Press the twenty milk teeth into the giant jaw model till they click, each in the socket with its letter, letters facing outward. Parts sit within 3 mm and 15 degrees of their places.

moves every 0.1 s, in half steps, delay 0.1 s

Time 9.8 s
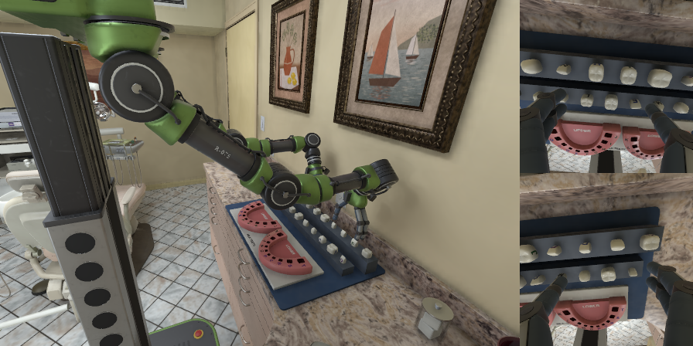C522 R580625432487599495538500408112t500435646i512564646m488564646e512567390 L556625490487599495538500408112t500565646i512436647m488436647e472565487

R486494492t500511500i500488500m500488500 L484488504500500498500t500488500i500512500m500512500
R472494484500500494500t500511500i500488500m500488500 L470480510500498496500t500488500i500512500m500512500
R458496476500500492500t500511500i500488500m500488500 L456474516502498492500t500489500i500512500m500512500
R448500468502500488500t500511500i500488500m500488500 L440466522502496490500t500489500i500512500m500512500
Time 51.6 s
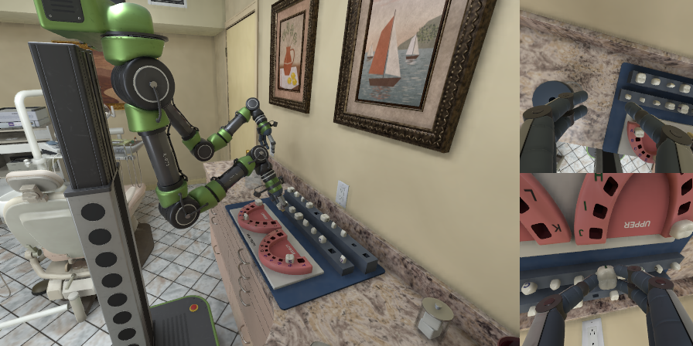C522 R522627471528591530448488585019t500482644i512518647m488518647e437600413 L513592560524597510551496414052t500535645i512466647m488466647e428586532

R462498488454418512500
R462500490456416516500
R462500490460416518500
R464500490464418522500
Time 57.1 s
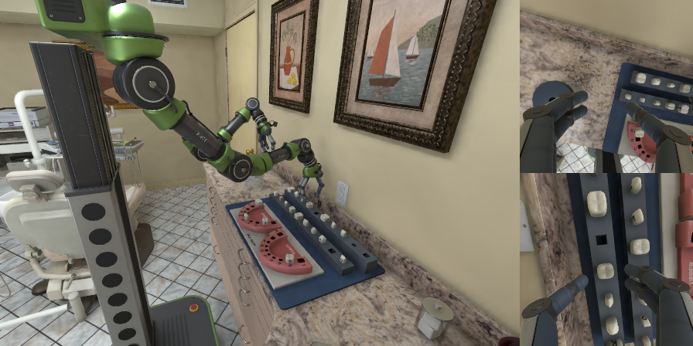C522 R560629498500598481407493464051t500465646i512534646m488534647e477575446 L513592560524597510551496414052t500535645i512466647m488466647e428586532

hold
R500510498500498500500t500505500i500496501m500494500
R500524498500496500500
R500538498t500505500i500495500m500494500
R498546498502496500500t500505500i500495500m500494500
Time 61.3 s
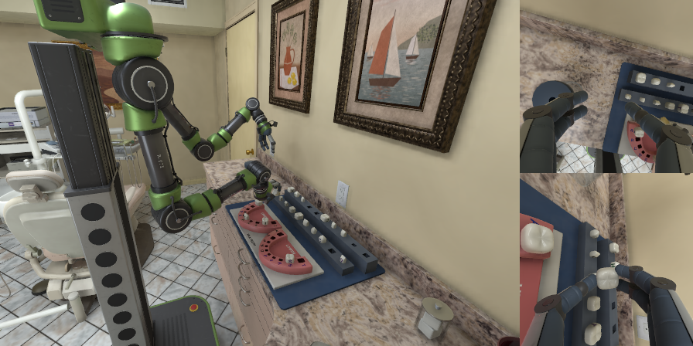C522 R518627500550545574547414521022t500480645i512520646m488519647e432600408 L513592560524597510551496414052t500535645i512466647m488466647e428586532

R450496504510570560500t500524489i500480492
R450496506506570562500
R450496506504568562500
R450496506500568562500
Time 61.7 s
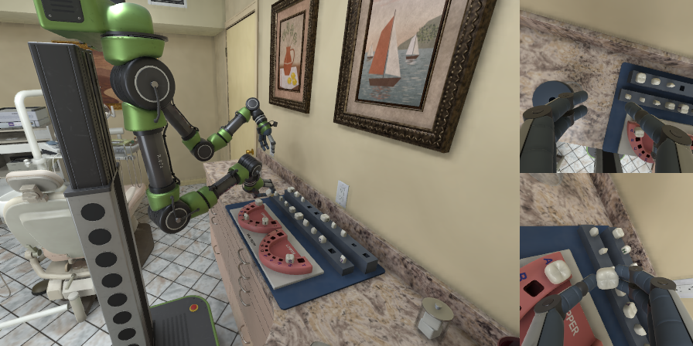C522 R509627501558563551578439486022t500480644i512520646m488519646e432600409 L513592560524597510551496414052t500535645i512466647m488466647e428586532

R452496504496568564500
R452496504494566566500
R452496504490566566500
R454498504488562564500
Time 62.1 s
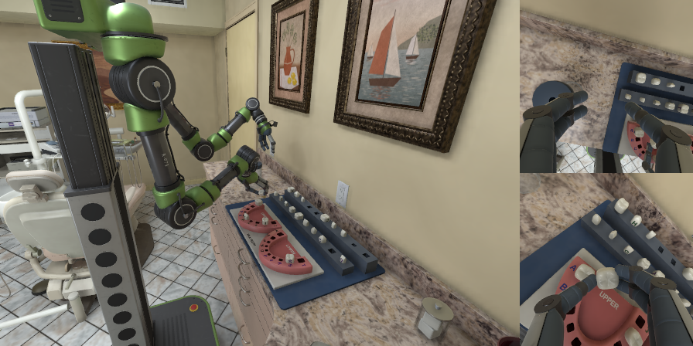C522 R500627502546584528584469455022t500481644i512520646m488519646e437600415 L513592560524597510551496414052t500535645i512466647m488466647e428586532

R456500504486558560500
R466502502488546548500
R474502500490532534500t500521491i500482493m500480493
R486500500494518520500t500516494i500486495m500484495
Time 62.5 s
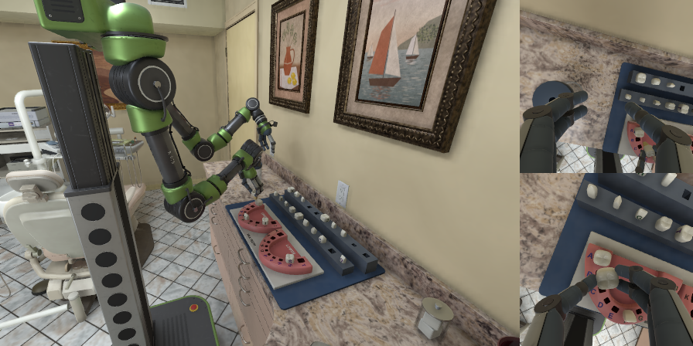C522 R493628502523597510572490431022t500480644i512520646m488519646e441598420 L513592560524597510551496414052t500535645i512466647m488466647e428586532

hold
hold
Rm500484494
hold
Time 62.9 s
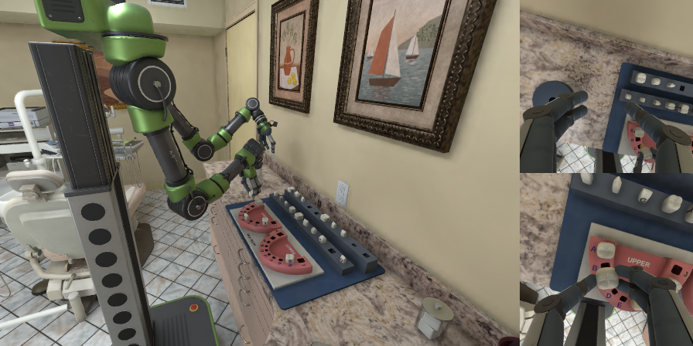C522 R492628502517598507569493427023t500480645i512520646m488519647e442598421 L513592560524597510551496414052t500535645i512466647m488466647e428586532

hold
hold
hold
R500498496
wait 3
R498512498498498498500
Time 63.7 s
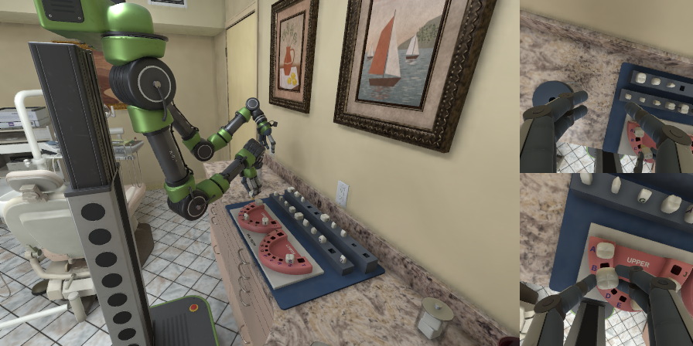C522 R492628502517598507569493428023t500480645i512520646m488519647e442598421 L513592560524597510551496414052t500535645i512466647m488466647e428586532

R498526498
R498540498496496500500
R498548500496494500500
R498546500
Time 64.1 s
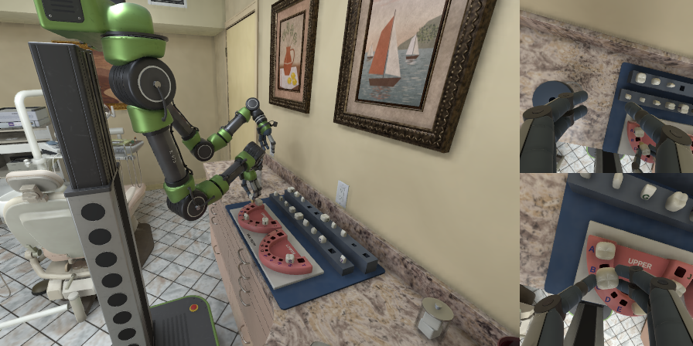C522 R492633502518598506570492429023t500480645i512520646m488519647e442598421 L513592560524597510551496414052t500535645i512466647m488466647e428586532

R498542498
R498536498
R498534496
R500530498
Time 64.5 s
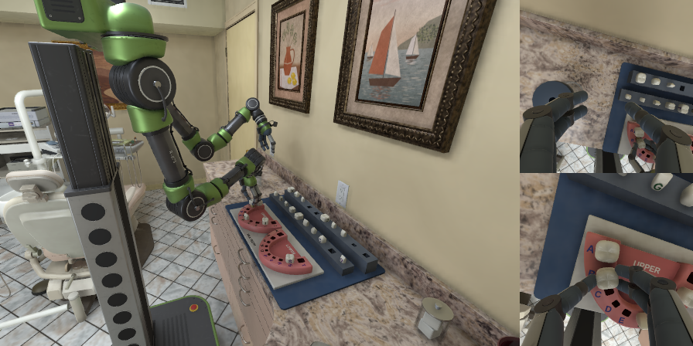C522 R492640502518598505571491430023t500480645i512520646m488519647e441598421 L513592560524597510551496414052t500535645i512466647m488466647e428586532

R500528498
R500524498
R498526496t500519493i500484494m500482494
Rt500521491i500482493m500481493
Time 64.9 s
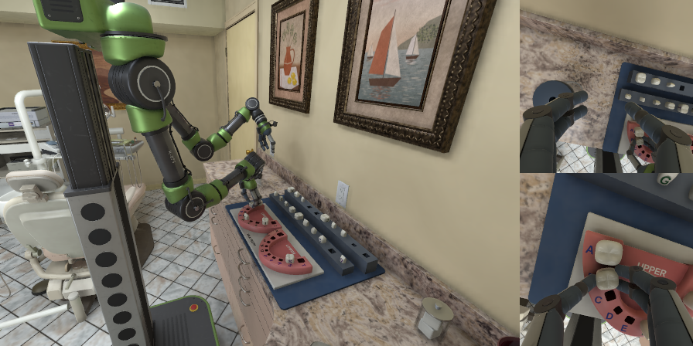C522 R492643502518598506571491430022t500480644i512520646m488519646e441598420 L512592560524597510551496414052t500535645i512466647m488466647e428586532

Rt500524489i500480493m500479492
hold
hold
hold
R500514494t500518493i500485495m500484495 L492494494502502498500
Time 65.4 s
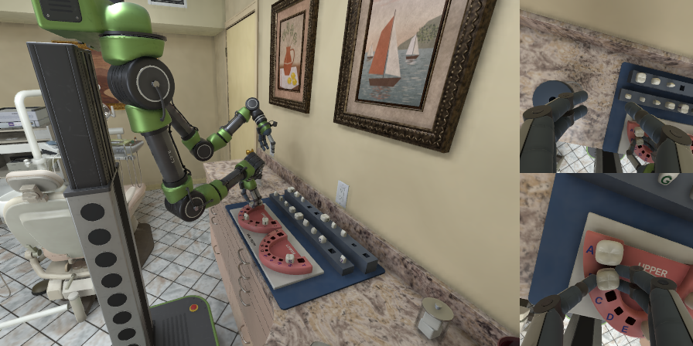C522 R492643502518598506571491430022t500481644i512520646m488520646e441598420 L512592560524597510551496414052t500535645i512466647m488466647e428586532

R500506494t500506498i500495499m500494499 L480492490504504494500
R500502496t500499500i500501500m500501500 L456490480510508486500
R498498496t500498500i500502500m500502500 L434492470516514480500
R498486496t500498500i500503500m500503500 L416496460520516476500
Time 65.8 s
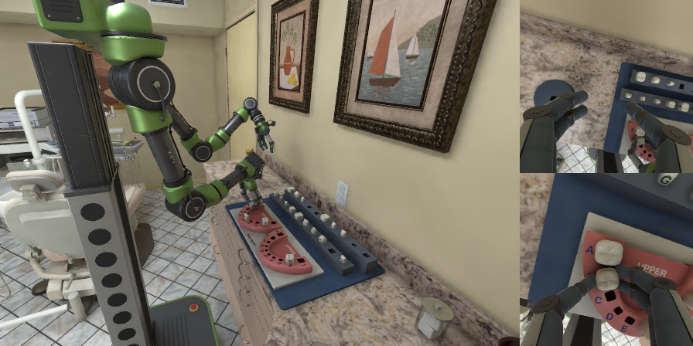C522 R492643502518598505571491430024t500479644i512521646m488520646e441598420 L510591559527595512549497413052t500535645i512466647m488466647e425588531

R498472498t500497500i500504500m500504500 L412500458520518474500
R506460506500492498500t500494501i500505500m500506500 L426506464516514478500
R514458516502484496500t500494501 L446508474510510484500
R528464530502472496500t500496501i500503500 L470508486
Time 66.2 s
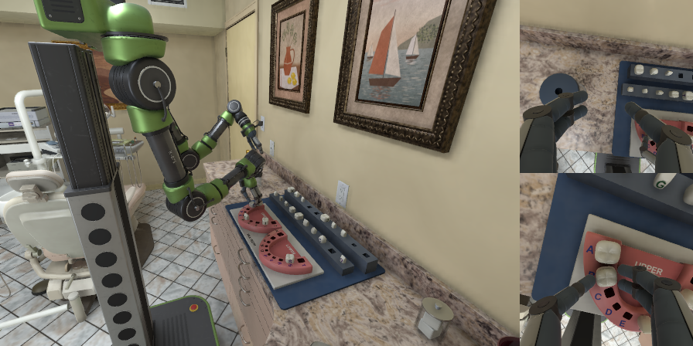C522 R492640502518598505571491431032t500475644i512525646m488524646e441598421 L497591553542589519540500408052t500535645i512466647m488466647e410596522

R538472542504462494500m500502501 L488504494502504496500
R544480548506456494500
R546486550506452494500
R546488550506452494500
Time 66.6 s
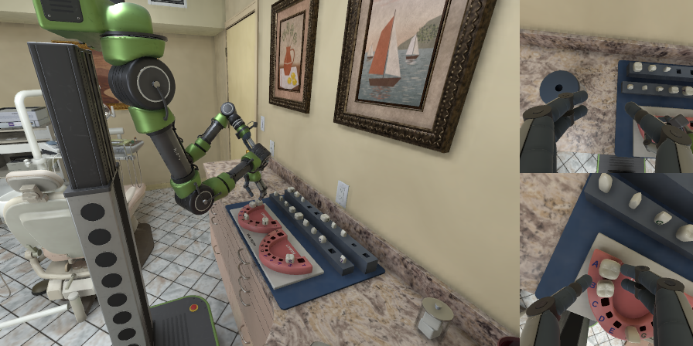C522 R498635509519598511583490446040t500471645i512528646m488528647e448595428 L493592552546586519537501407052t500535645i512466647m488466647e405598519

R546490550508452494500
R546492550508452494500
R546494550508452494500
R548496552508452494500
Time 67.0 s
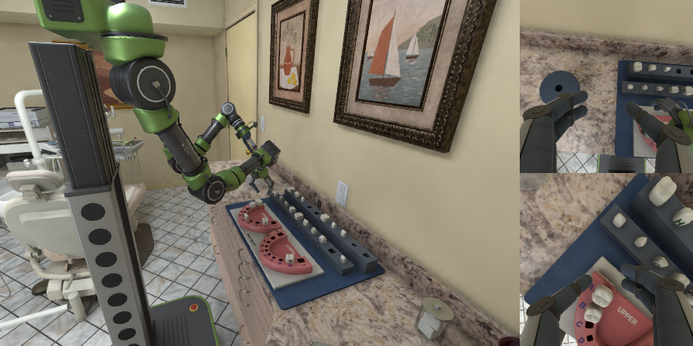C522 R506633518518596520595488470040t500471645i512528646m488528647e456590437 L493592552546586519537501407052t500535645i512466647m488466647e405598519

R548498550508452496500
R548498550510452496500
R546500550510454498500
R542502546508458498500
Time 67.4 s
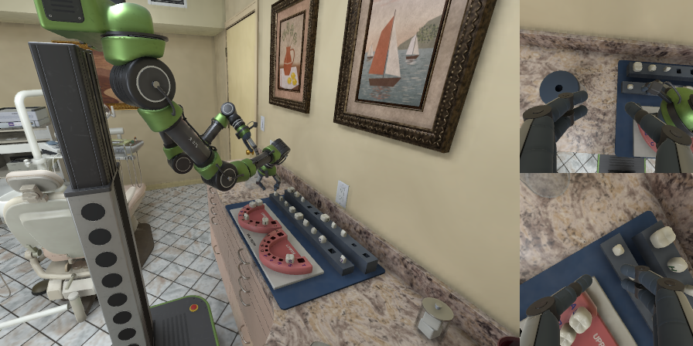C522 R514633527514595529599487497040t500471645i512528646m488528647e466582446 L493592552546587519537501407052t500535645i512466647m488466647e405598519

R536502540508462498500
R524502528506472498500
R516502516504482498500
hold
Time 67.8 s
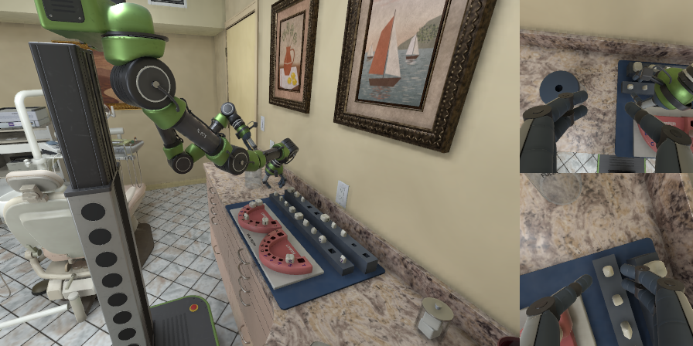C522 R521634535507593536597485519040t500471645i512528646m488528647e475570455 L493592552546587519537501407052t500535645i512466647m488466647e405598519

hold
hold
hold
hold
hold
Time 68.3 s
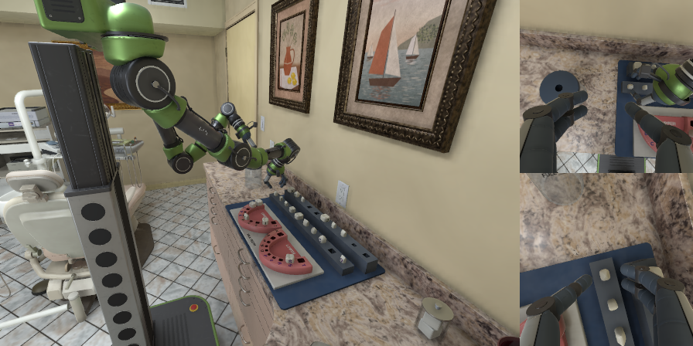C522 R522634536506593537596485523040t500471645i512528646m488528647e477568456 L493592552546587519537501407052t500535645i512466647m488466647e405598519

hold
L500498496
hold
hold
L498500496
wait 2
R498510498500496502500t500503501i500497501m500495500
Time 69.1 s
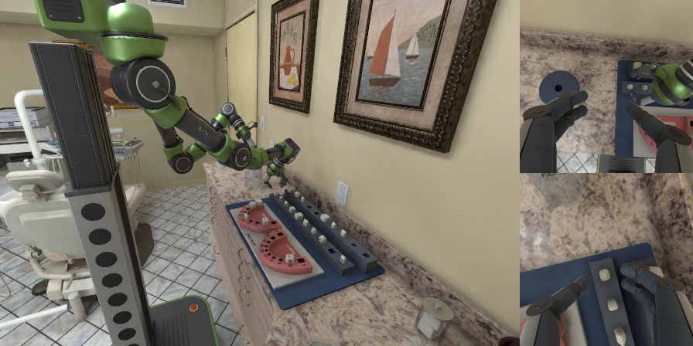C522 R522634536506593537596485523040t500471645i512528646m488528647e477568456 L493592551546587519537501407052t500535645i512466647m488466647e405598519

R498522498500494502500t500504501i500496501m500494500
R500536496500492502500t500504500i500495500
R500544496502494500500t500506500i500494500m500494500
R498544496t500506500i500494500m500494500
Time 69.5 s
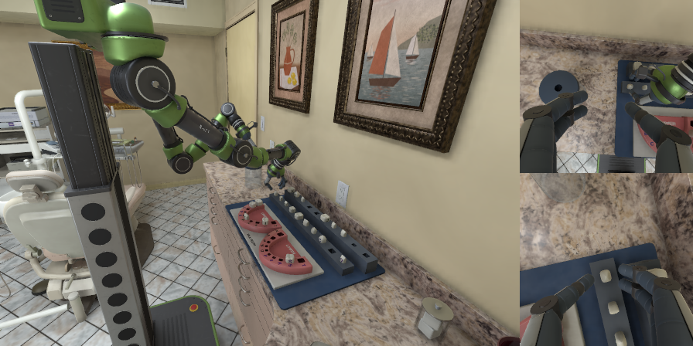C522 R522637536504593537596486525032t500475646i512525647m488523647e478565458 L493592551546587519537501407052t500535645i512466647m488466647e405598519

R498536496500498500500t500505500i500495500m500494500
R498522496500498500500t500506500i500494500m500494500
Rt500506500i500494500m500494500
Rt500505500i500494500m500494500
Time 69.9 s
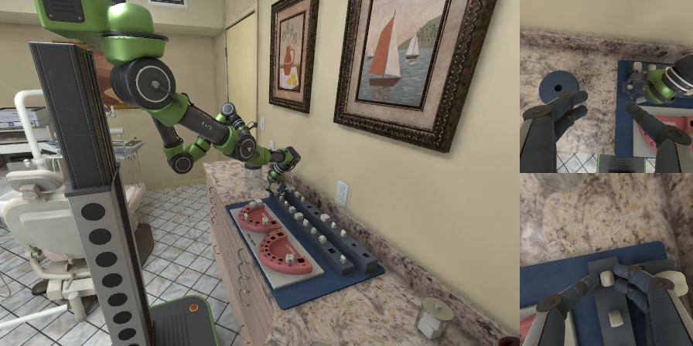C522 R522644536503593537595486527019t500481646i512518647m488517647e481560461 L493592551546587519537501407052t500535645i512466647m488466647e405598519

R496498496t500501500i500494500m500499500
Ri500494499
Rt500505498i500497499m500495498
Rt500512495i500493497m500489496
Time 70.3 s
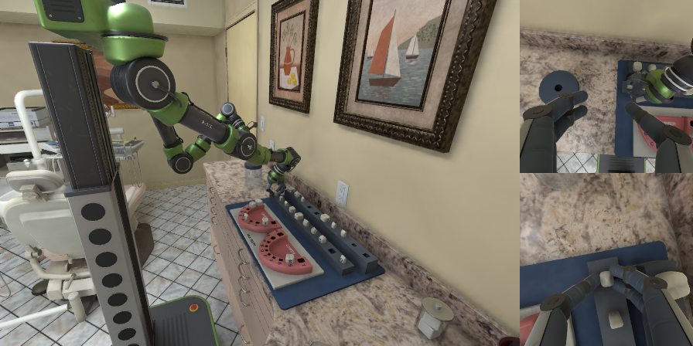C522 R522645536503593537595486527013t500483646i512513647m488515647e481559461 L493592551546587519537501407052t500535645i512466647m488466647e405598519

R496496496t500516493i500490495m500486495
R496482496t500515494m500487495
R496466494
R498448488500504500500i500490496
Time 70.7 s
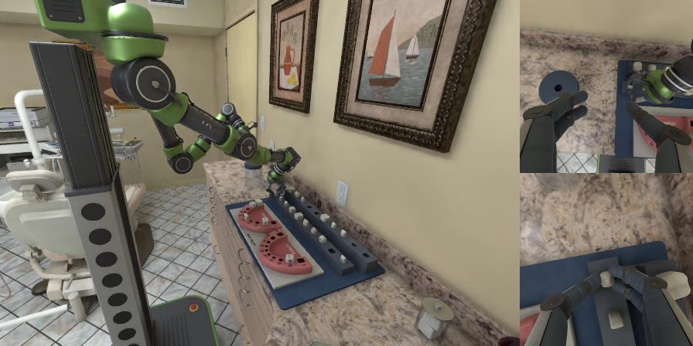C522 R522644536503593537595486528010t500486645i512512646m488514647e480562460 L493592551546587519537501407052t500535645i512466647m488466647e405598519

R498438474500512500500t500513495
R498440448500526500500
R496448420500538500500t500515493i500489495m500486494
R494458396500552500500t500517493i500487495m500484494
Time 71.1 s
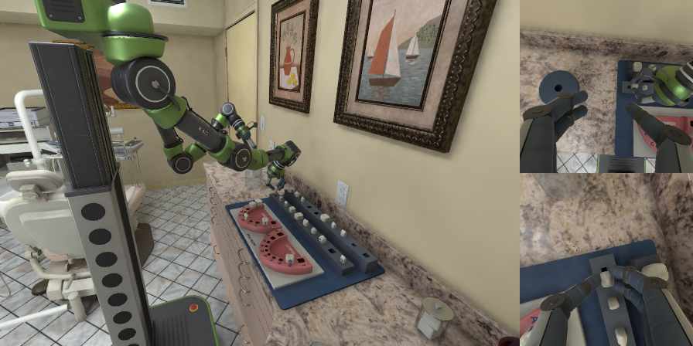C522 R522635533506593537597486522010t500486645i512512646m488514647e476570454 L493592551546587519537501407052t500535645i512466647m488466647e405598519

R492464376500562500500t500519491i500486494m500483493
R492472362500568500500
R492478356500572500500
R492482356500574500500t500518492
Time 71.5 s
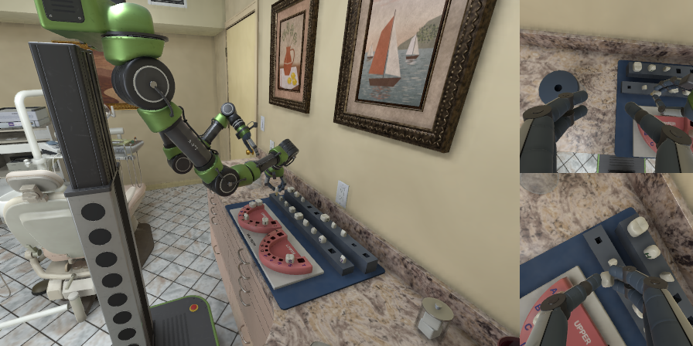C522 R521629511519593532598485485010t500486645i512512646m488514647e462590432 L493592551546587519537501407052t500535645i512466647m488466647e405598519

R492486358500574500500
R494490358500574500500
R494492358500574500500
R494494358500574500500
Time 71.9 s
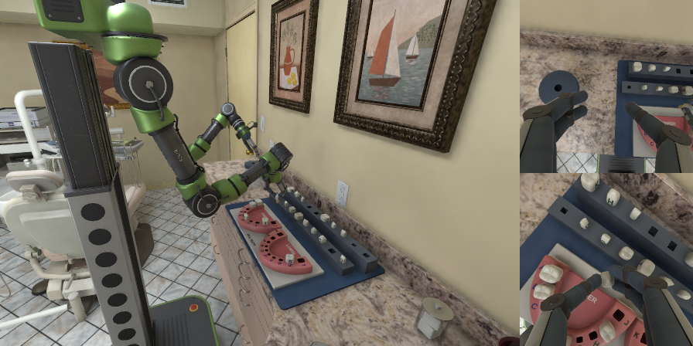C522 R521626487531593521582485445010t500486645i512512646m488514647e448598417 L493592551546587519537501407052t500535645i512466647m488466647e405598519

R494496358500574500500
R494498358500572500500
R496498360498572500500
R496498360498574500500
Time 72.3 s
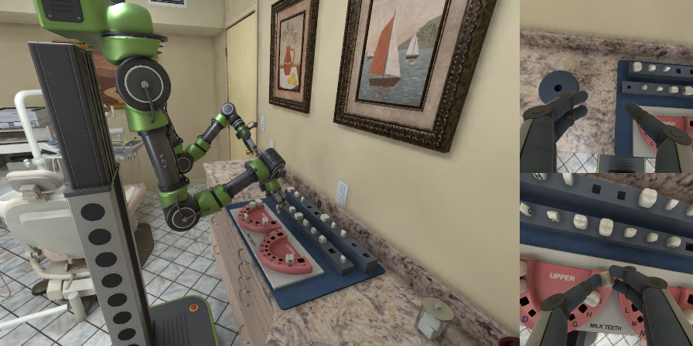C522 R521626466536593509556486418010t500486645i512512646m488514647e438600409 L493592551546587519537501407052t500535645i512466647m488466647e405598519

R496500360498574500500
R496502360498574500500
R496504358498574500500
R496504362498572498500
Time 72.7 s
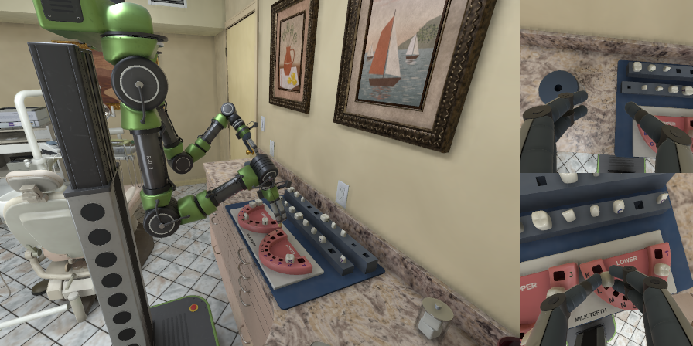C522 R521626442536593493517486403010t500486645i512512646m488514647e426601404 L493592551546587519537501407052t500535645i512466647m488466647e405598519

R498506366498570498500
R498508386498558498500
R498508414498544500500
R498506448498528500500
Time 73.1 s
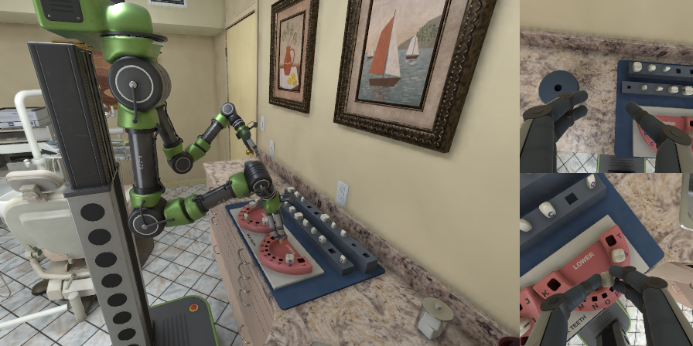C522 R520627419530593479477486404010t500486645i512512646m488514647e418600403 L493592551546587519537501407052t500535645i512466647m488466647e405598519

R498502474
Rt500512496i500490496m500487495
hold
hold
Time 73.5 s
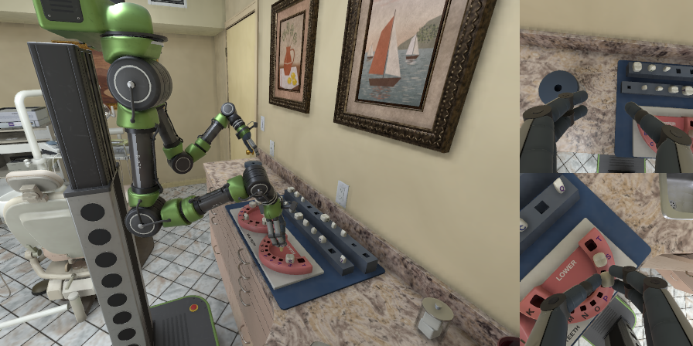C522 R520628412527593475466485407010t500486645i512512646m488514647e417600403 L494592551546587519537501407052t500535645i512466647m488466647e405598519

Rt500513495
hold
hold
R498500502
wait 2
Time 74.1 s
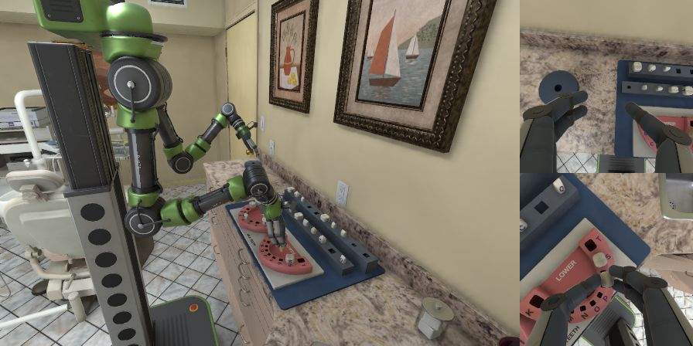C522 R520628412527593475466485407010t500485645i512512646m488514647e417600403 L494592551546587519537501407052t500535645i512466647m488466647e405598519

hold
R498500498
R498510498500498502500
R498522498500496502500
R500536498498492504500
